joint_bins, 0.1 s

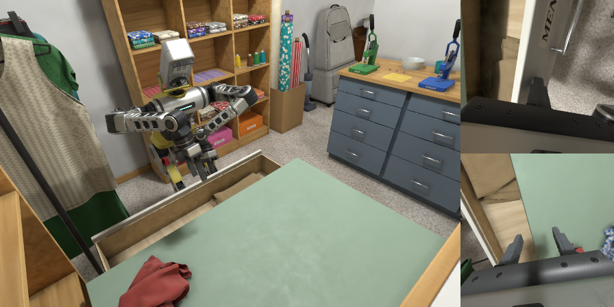R joints 117 32 -105 63 -74 82 -62, 603 -219 953, 31 9 -95, 95 1 31, 60. L joints 103 4 -118 116 -126 69 33, 395 -43 722, 55 -13 -83, -83 -1 -55, 0. Torso joints 223. Base. Camera 1253 -518 1523, -68 46 -57, 60 80 -7

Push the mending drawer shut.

128 128 128 128 128 128 128 138 126 128 125 123 119 127 128 0 128 128 128 128
